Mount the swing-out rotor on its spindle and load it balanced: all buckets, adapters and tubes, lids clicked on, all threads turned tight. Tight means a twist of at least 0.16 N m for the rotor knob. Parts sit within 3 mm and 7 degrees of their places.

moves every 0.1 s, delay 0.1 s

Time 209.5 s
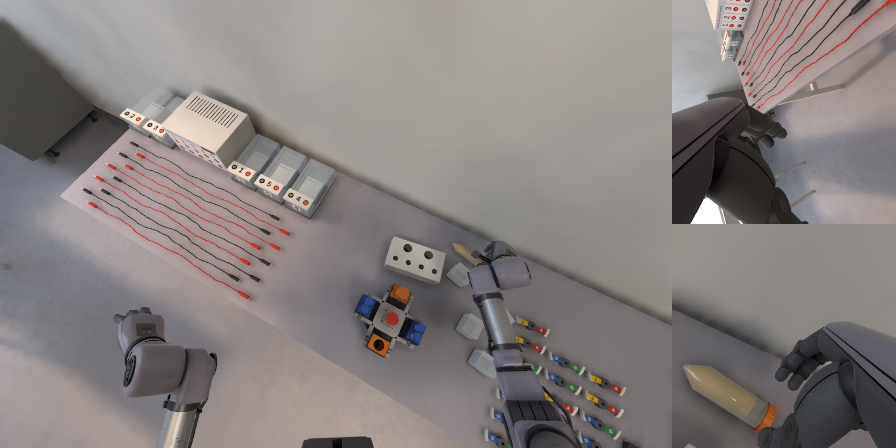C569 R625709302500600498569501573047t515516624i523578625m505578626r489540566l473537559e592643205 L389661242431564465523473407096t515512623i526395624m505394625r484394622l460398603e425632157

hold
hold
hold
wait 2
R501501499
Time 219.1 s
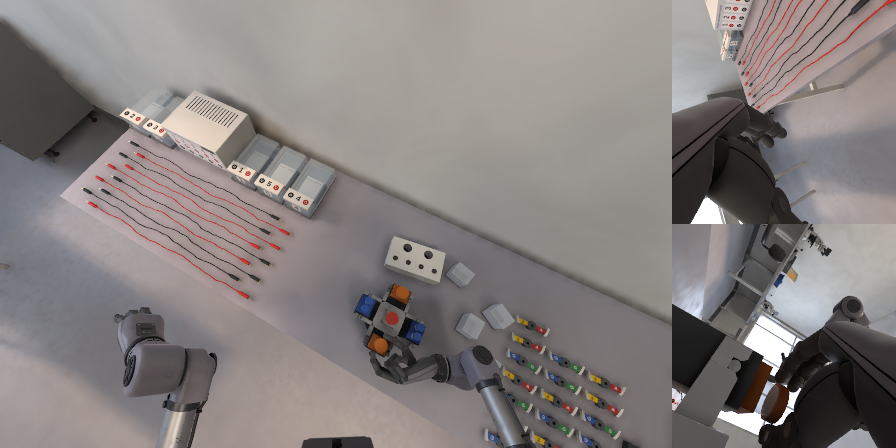C569 R531689237428503569431490428043t515518624i523576625m505576626r489540566l473537559e590632166 L389661242432564464523473407096t515512623i526395624m505394625r484394622l460398603e425632157

R508449508516497493500t500490500i501510500m500510500
R513460515527495489500t500489500i501511500m500511500
R516476520534494486500
R518489521537494485500t500495500
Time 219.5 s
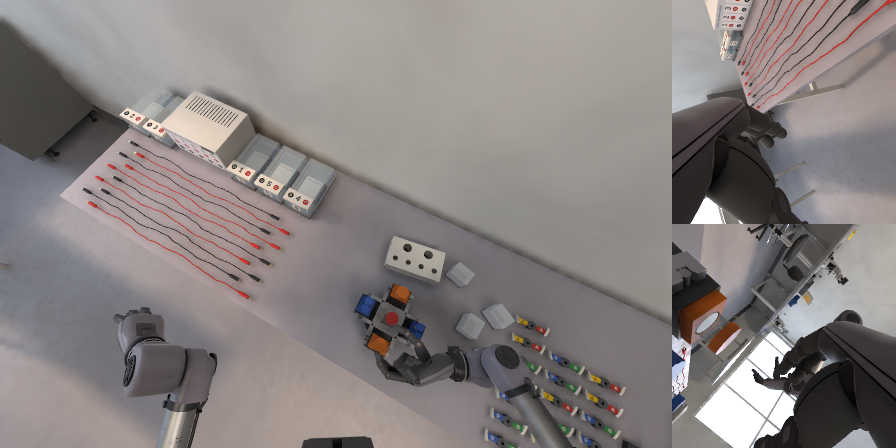C569 R535670241424494565435517426068t515505625i524589625m505589626r489540566l473537559e606621164 L389661242432564464523473407096t515512623i526395624m505394625r484394622l460398603e425632157

R518497521539493485500
R518500521538493485500
R518500522537492485500
R518499521537491486500
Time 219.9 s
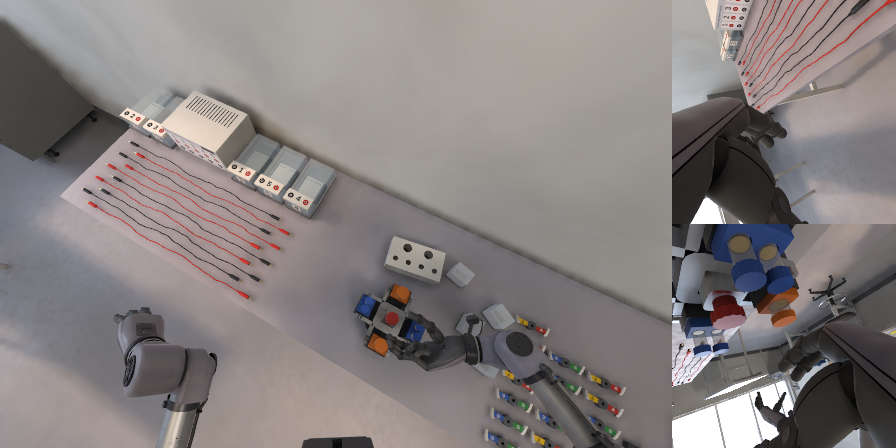C569 R542668250415481549452567443073t515502624i524591625m505591626r489540566l473537559e616616172 L389661242432564465523473407096t515512623i526395624m505394625r484394622l460398603e425632157

R518499521537490486500
R519500521536489486500
R519500520536488486500
R519500520536487486500
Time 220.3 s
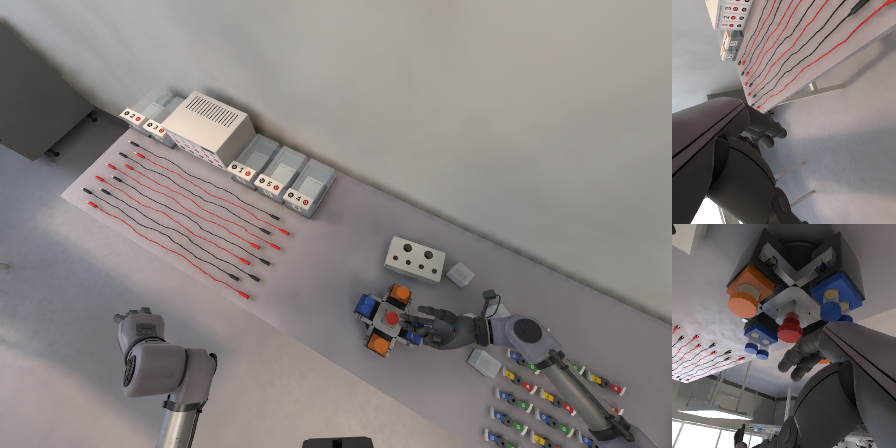C569 R550668257405480524476595481073t515502624i524591625m505591626r489540566l473537559e623613179 L389661242432564465523473407096t515512623i526395624m505394625r484394622l460398603e425632157

R519500520536486485500
R519501519535485486500
R519502518534484486500
R519504518534484486500
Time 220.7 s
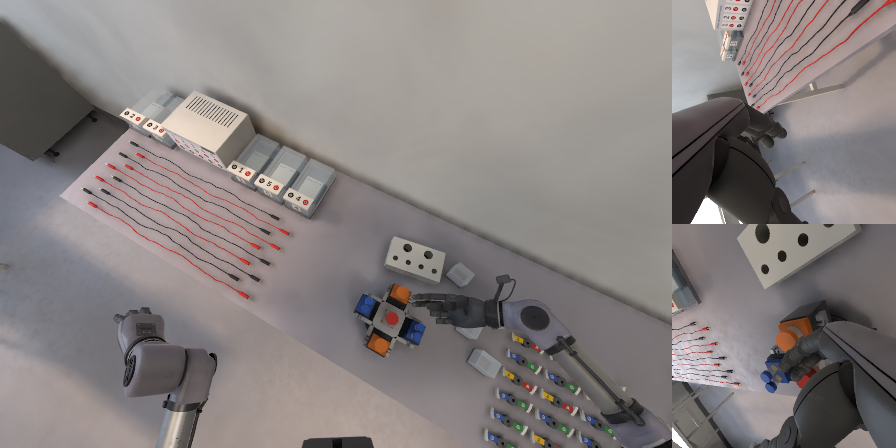C569 R557669264400496496495596529073t515502624i524591625m505591626r489540566l473537559e627610186 L389661242432564465523473407096t515512623i526395624m505394625r484394622l460398603e425632157

R520505518534483485500
R520506516533482485500
R522508516533480484500
R521510515531479485500
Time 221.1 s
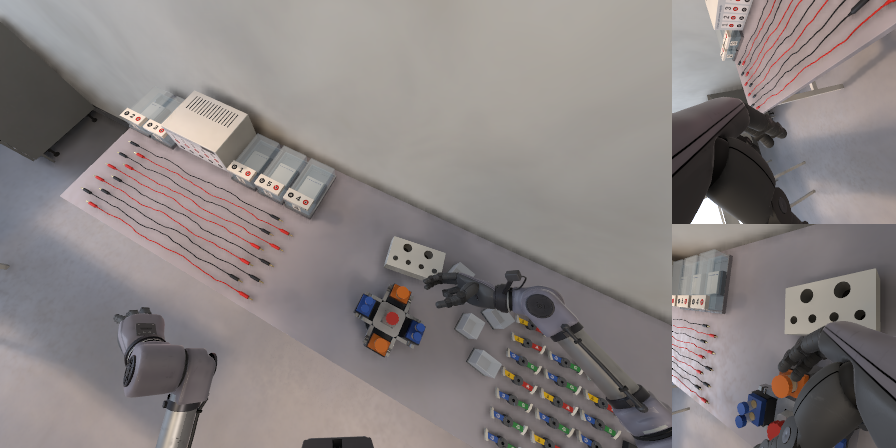C569 R566672270406525475501572570073t515502624i524591625m505591626r489540566l473537559e629609190 L389661242432564465523473407096t515512623i526395624m505394625r484394622l460398603e425632157

R523512516531478484500
R523514515530478483500
R524517514529478482500
R525519514528477482500
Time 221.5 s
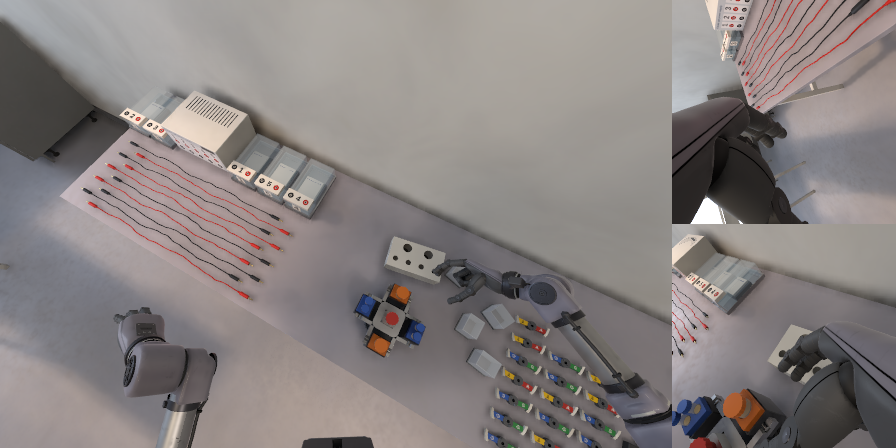C569 R577679276426558467488537592073t515502624i524591625m505591626r489540566l473537559e628612194 L389661242432564465523473407096t515512623i526395624m505394625r484394622l460398603e425632157

R528522514527476481500
R529524514526477480500
R530526514525476478500
R531528514524475477500
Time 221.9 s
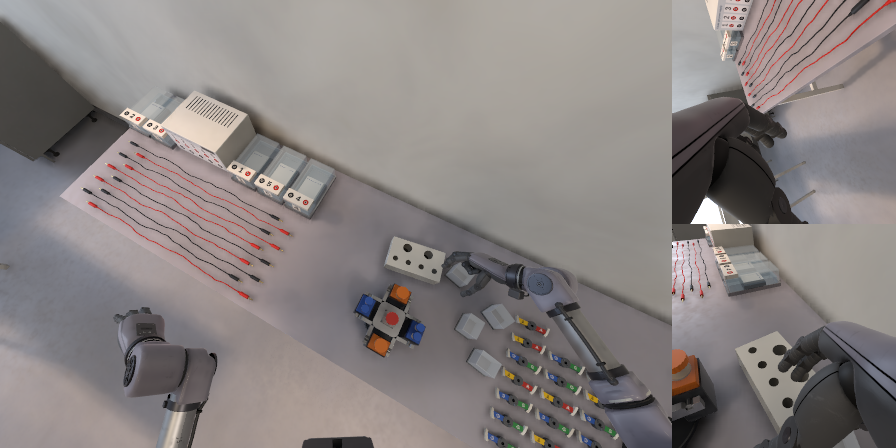C569 R590689283457587475462508592073t515502624i525591625m505591626r489540566l473537559e624618196 L389661242431564465523473407096t515512623i526395624m505394625r484394622l460398603e425632157

R531529514522476476500
R529527512520478477500
R522520509514484483500
R515514506509489488500
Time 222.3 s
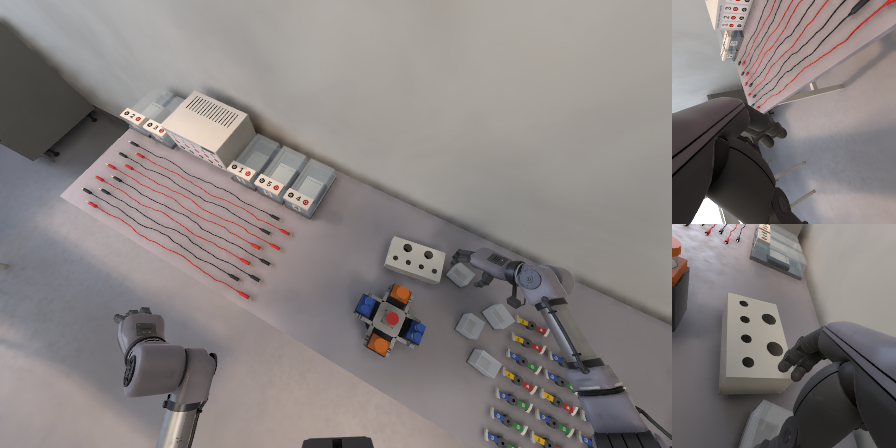C569 R603701289493600494435499576073t515502624i525591625m505591626r489540566l473537559e618625198 L389661242431564465523473407096t515512623i526395624m505394625r484394622l460398603e425632157

R507506503505495494500
R502502501
hold
R500500500
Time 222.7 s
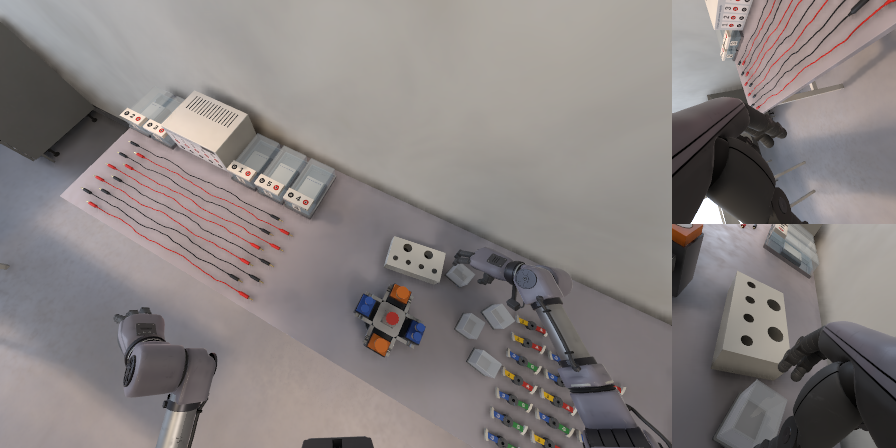C569 R606703290500600500430500571073t515502624i525591625m505591626r489540566l473537559e616627199 L389661242432564464523473407096t515512623i526395624m505394625r484394622l460398603e425632157

R500501500
R500506499500499500500
R500511500
R500518500
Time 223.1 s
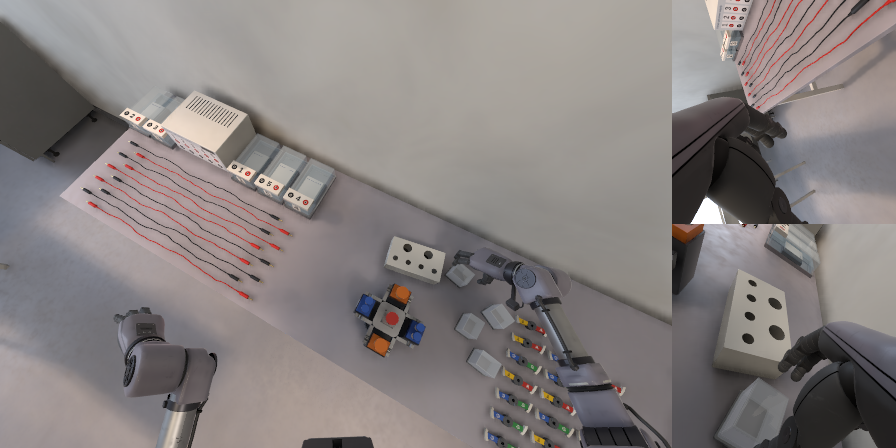C569 R607705290500600500429500571073t515502624i525591625m505591626r489540566l473537559e615627199 L389661242432564465523473407096t515512623i526395624m505394625r484394622l460398603e425632157

R499523500
R499522500499499500500
R499515500t500501500i500498500m500498500
R500507500t500505500i500495500m500495500
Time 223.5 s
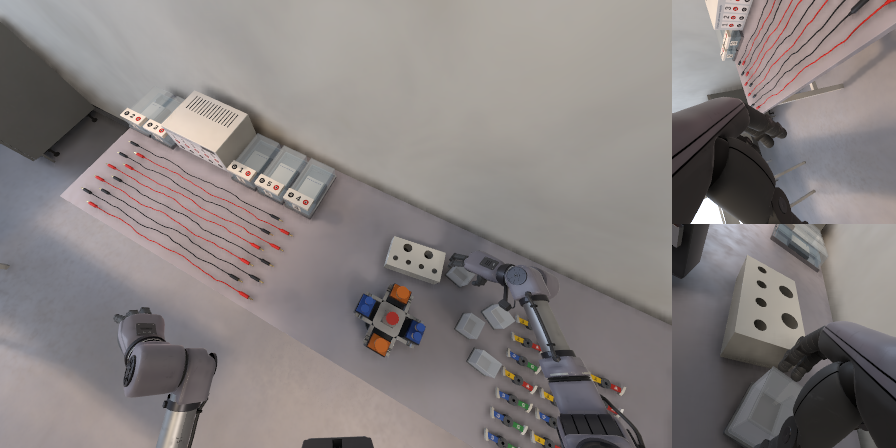C569 R606713290500600500429500570073t515502624i524591625m505591626r489540566l473537559e610632202 L389661242431564465523473407096t515512623i526395624m505394625r484394622l460398603e425632157

hold
Rt500504500i500495500m500495500
R500500500t500504500i500495500m500495500
Rt500504500i500495500m500495500
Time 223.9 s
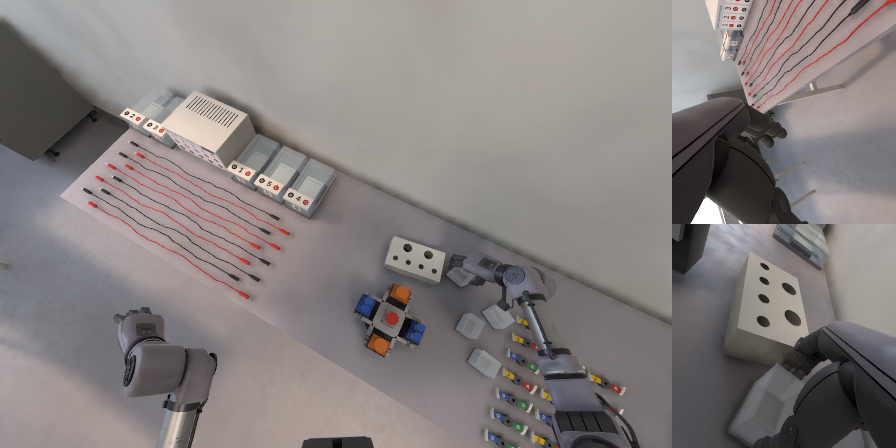C569 R606714290500600499429501570063t515507624i524585625m505585626r489540566l473537559e609633203 L389661242432564465523473407096t515512623i526395624m505394625r484394622l460398603e425632157

Rt500504500i500495500m500495500
Rt500499500i500495500m500495500
Rt500507500i500497500m500497499
Rt501524497i499491499m500491497r500500498l500501498
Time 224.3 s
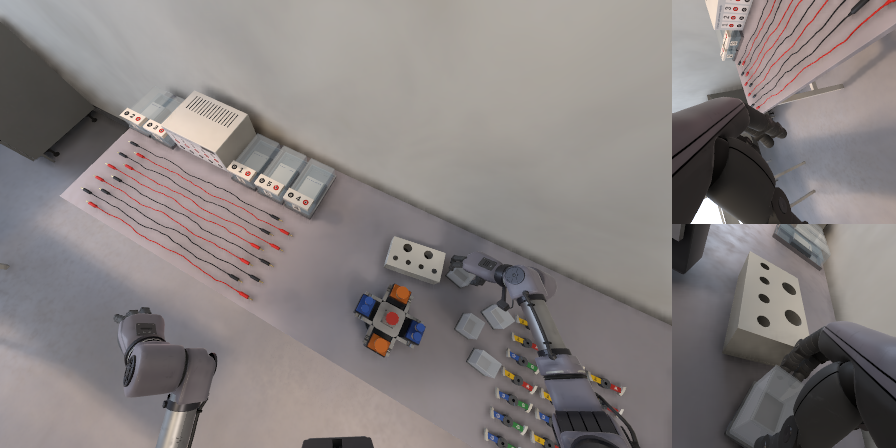C569 R606714290500600499429501570057t515507624i523580625m505580626r489540566l473537559e609633203 L389661242432564465523473407096t515512623i526395624m505394625r484394622l460398603e425632157

Rt503540491i499484497m500485495r500500497l500500497
Rt503541490i499481497m500482495r500500497
R500499500t504542489i498478496m500479494r500500497l500500498
R500494500r500500497l500500498
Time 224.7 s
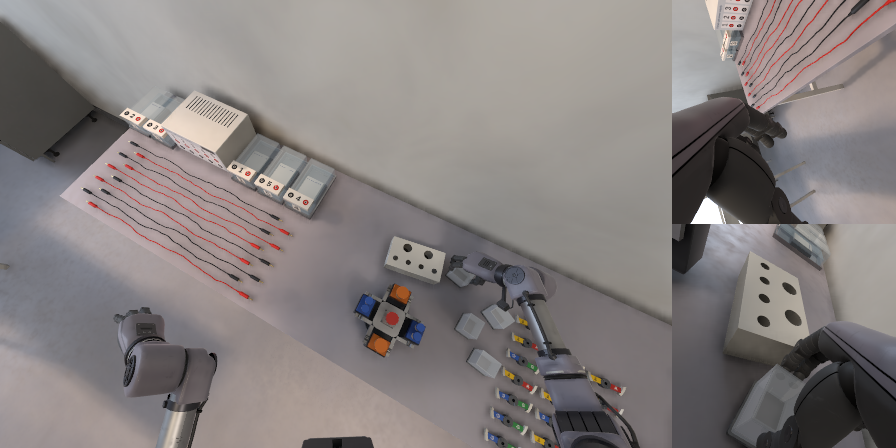C569 R606715290500600499429501570053t514512624i524580625m505580625r489540563l473538556e609633203 L389661242432564465523473407096t515512623i526395624m505394625r484394622l460398603e425632157

R501488501r500500497l500500498
R501476501r500500497l500500498
R501465500
R500460499r500501498l500501498
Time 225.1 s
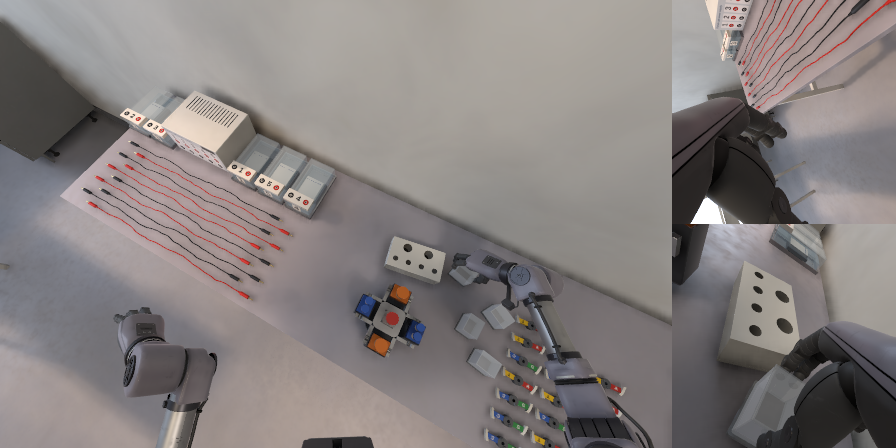C569 R606707290500600500429501570053t514511625i523580625m505580625r489540559l473538554e612631201 L389661242432564465523473407096t515512623i526395624m505394625r484394622l460398603e425632157

R500461500
R499471500
R500481500t505542489r500501498l500501499
R500491500
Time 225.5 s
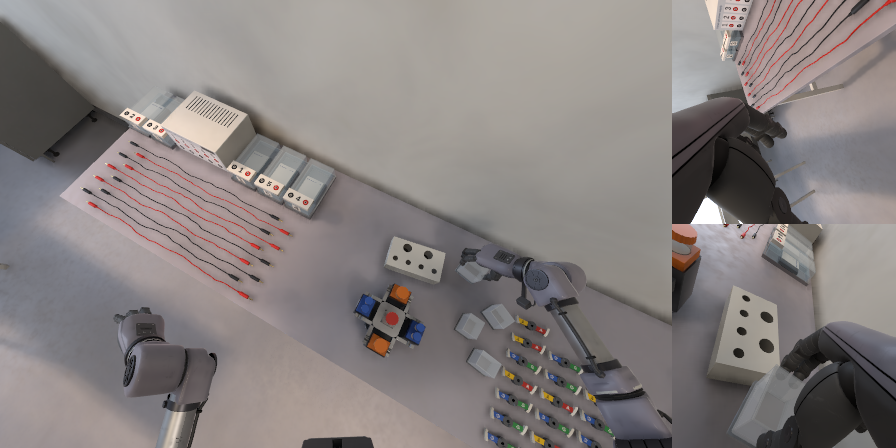C569 R606693290501600499429501570053t514511625i523580625m505580625r488541558l473539552e622620198 L389661242432564464523473407096t515512623i526395624m505394625r484394622l460398603e425632157

hold
Rr500501499l500501499
hold
B499500500
Rt506542489 B494502500
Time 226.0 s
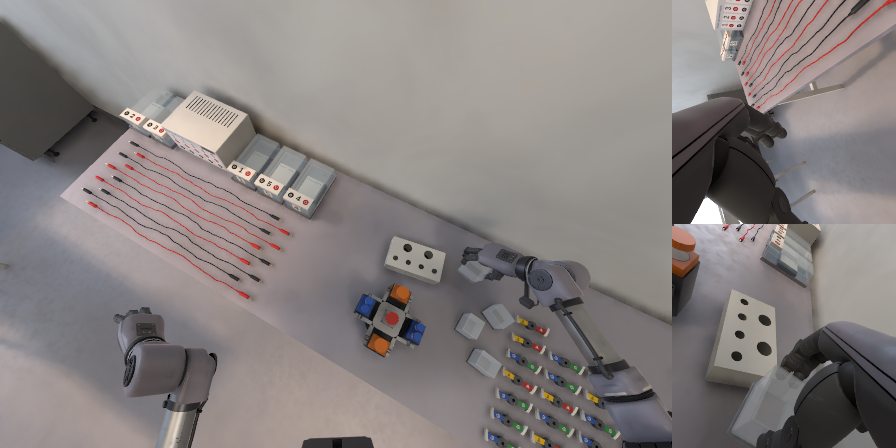C569 R606692290500600499429501570053t514511625i523580625m505580625r488543555l472540551e624618198 L389661242432564465523473407096t515512623i526395624m505394625r484394622l460398603e425632157

B483505500
R499501498 B471509500
B459513500
B450516500
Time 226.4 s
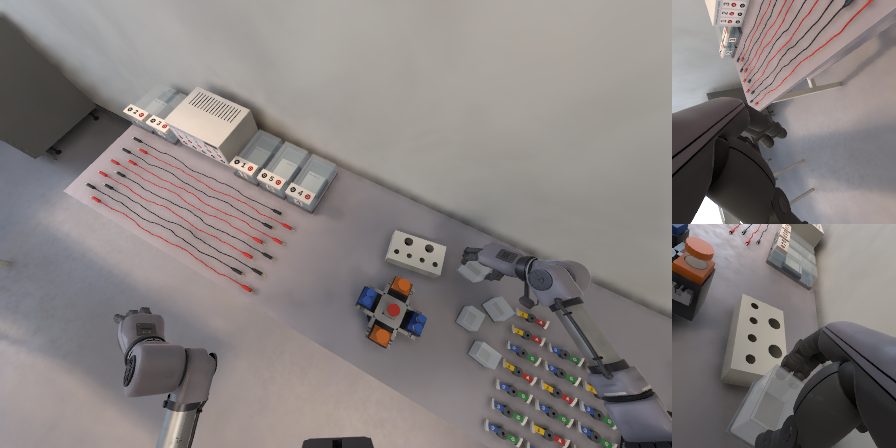C569 R604694288500600499428501569053t515511625i523580625m505580625r488543555l472540551e624620198 L387663236432564463524473407096t515512623i526395624m505394625r484394622l460398603e425634155

B442518499
B438519499
B435520500
B436519500
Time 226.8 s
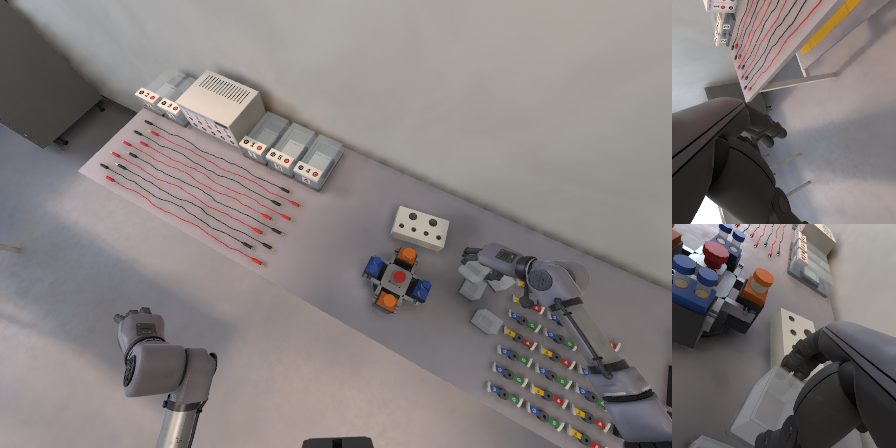C569 R605697285500600499428501569053t515511625i523580625m505580625r488543555l472540551e625623197 L388666233432564463524473407096t515512623i526395624m505394625r484394622l460398603e426637153

B439519500
B446517499
B454515500
B463511500
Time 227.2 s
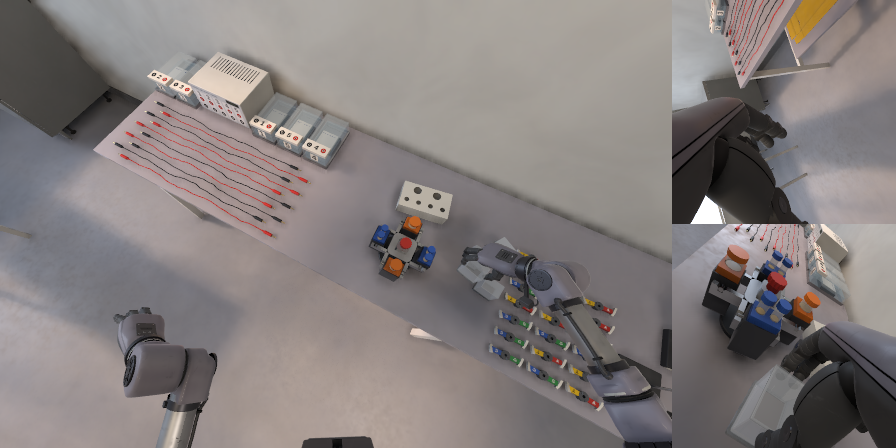C569 R603689289500600499429501570053t515511625i523580625m505580625r488543555l472540551e621615200 L385658240432564464523473407096t515512623i526395624m505394625r484394622l460398603e422629159

B474508500
B486504500
hold
hold
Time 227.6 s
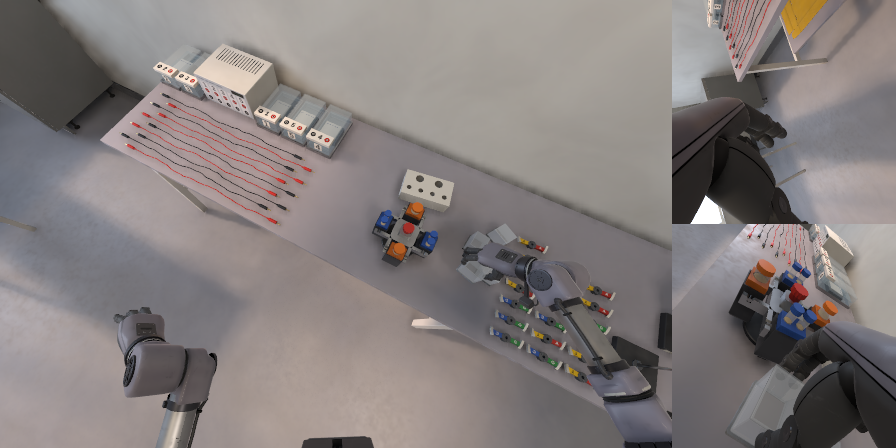C568 R603691295500600499428501570053t515511625i523580625m505580625r488543555l472540551e621617204 L386660245432564464524473407096t515512623i526395624m505394625r484394622l460398603e422631162

hold
hold
hold
hold
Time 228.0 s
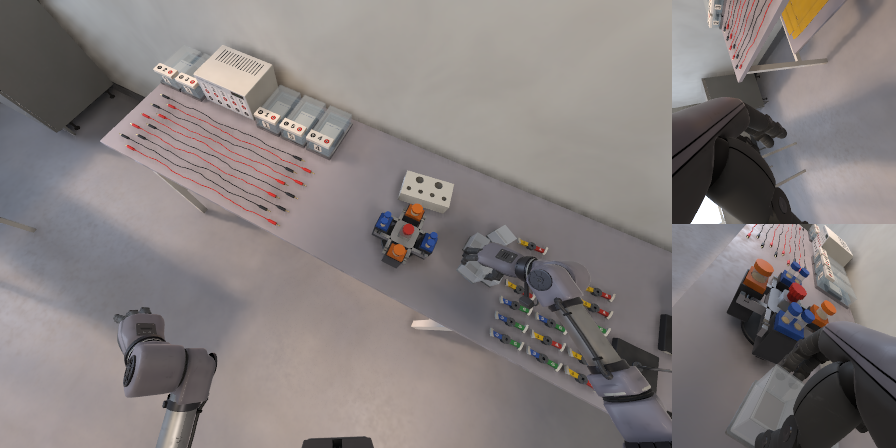C569 R606695290500600499428501569053t515511625i523580625m505580625r488543555l472540551e625621198 L389664239432564464524473407096t515512623i526395624m505394625r484394622l460398603e426635155

R499491501
R498481503
R491468512500498500500
R482461524500496500500
